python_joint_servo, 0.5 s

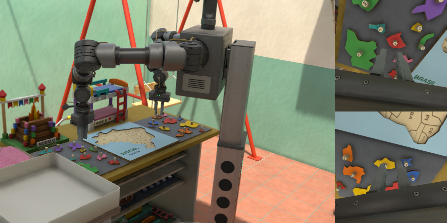R joints 86 36 -124 135 -65 -27 -89, 321 -256 119, 0 0 -100, 100 6 0, 21. L joints 91 26 -122 92 -58 0 144, 531 234 119, 0 0 -100, -20 -98 0, 21. Torso joints 814. Base. Camera -234 1707 798, 24 -92 -31, -96 -27 7
right.servo_j([1.492, 0.630, -2.159, 2.356, -1.139, -0.479, -1.559])
right.gripper.move(0.021)
left.servo_j([1.584, 0.451, -2.134, 1.603, -1.012, -0.003, 2.513])
left.gripper.move(0.021)
torso.move(0.814)
base.move(0.000, 0.000, 0.000)

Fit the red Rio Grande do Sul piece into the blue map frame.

right.servo_j([1.365, 0.682, -2.185, 2.281, -1.064, -0.591, -1.493])
left.servo_j([1.455, 0.403, -2.125, 1.488, -0.963, -0.065, 2.439])
torso.move(0.815)
